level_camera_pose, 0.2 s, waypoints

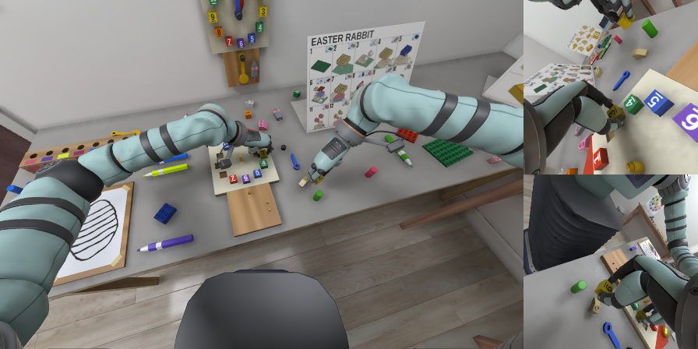R 145 390 216, 1 100 1, -84 1 -55, 9, tips 13 25 104, 13 54 105, 5 38 53. L 4 442 329, 12 98 16, -96 16 -25, 8, tips 13 -25 104, 13 -54 105, 6 -37 53. Base. Head 0 45. Camera 1236, 0 87 50, 100 0 0
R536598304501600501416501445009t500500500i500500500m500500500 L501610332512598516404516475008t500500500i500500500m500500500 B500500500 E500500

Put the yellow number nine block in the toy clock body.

R536598304501600501416501445000t500509498i501491498 L501611333507599508404508474000t500493498i501508498m500500501 E499500
